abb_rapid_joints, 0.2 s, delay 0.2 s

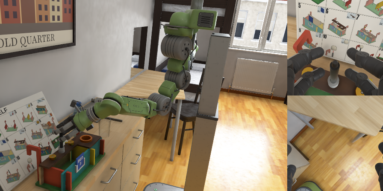R joints 91 -7 96 15 54 -106 80, 160 -722 225, 34 -28 -90, -71 -71 -5, 126, tips 18 -74 147, 18 74 147, -18 74 147, -18 -74 147. L joints 62 -16 52 73 63 -82 67, 456 592 186, 79 22 -57, 28 -96 1, 34, tips 19 25 147, 18 -25 147, -18 -24 147, -18 24 147. Torso joints 763. Base. Camera -90 1394 686, 24 -92 -32, -96 -28 9
T_ROB_R: MoveAbsJ [90.8,-6.6,96.3,14.5,53.9,-105.8,80.4], vmax, fine, tool0;
T_ROB_R: g_MoveTo 126.1;
T_ROB_R: Set_thumb [18.4,-73.9,146.7];
T_ROB_R: Set_index [18.4,73.7,146.7];
T_ROB_R: Set_middle [-18.4,73.7,146.7];
T_ROB_R: Set_ring [-18.4,-73.7,146.7];
T_ROB_L: MoveAbsJ [62.4,-16.1,52.1,72.7,63.2,-82.4,66.9], vmax, fine, tool0;
T_ROB_L: g_MoveTo 33.5;
T_ROB_L: Set_thumb [18.7,24.9,146.8];
T_ROB_L: Set_index [18.4,-24.6,146.8];
T_ROB_L: Set_middle [-18.4,-24.0,146.9];
T_ROB_L: Set_ring [-18.4,24.1,146.9];
Set_torso [762.7];
Set_base [0.0,0.0,0.0];

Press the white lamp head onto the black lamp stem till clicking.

T_ROB_R: MoveAbsJ [90.8,-6.6,96.3,14.6,53.8,-105.8,80.4], vmax, fine, tool0;
T_ROB_R: Set_thumb [18.4,-73.8,146.7];
T_ROB_R: Set_index [18.4,73.6,146.7];
T_ROB_R: Set_middle [-18.4,73.6,146.7];
T_ROB_R: Set_ring [-18.4,-73.6,146.7];
T_ROB_L: MoveAbsJ [65.3,-20.1,56.2,76.4,66.3,-88.4,69.6], vmax, fine, tool0;
T_ROB_L: g_MoveTo 31.7;
T_ROB_L: Set_thumb [18.7,24.0,146.8];
T_ROB_L: Set_index [18.4,-23.5,146.8];
T_ROB_L: Set_middle [-18.4,-24.4,147.0];
T_ROB_L: Set_ring [-18.4,24.2,147.0];
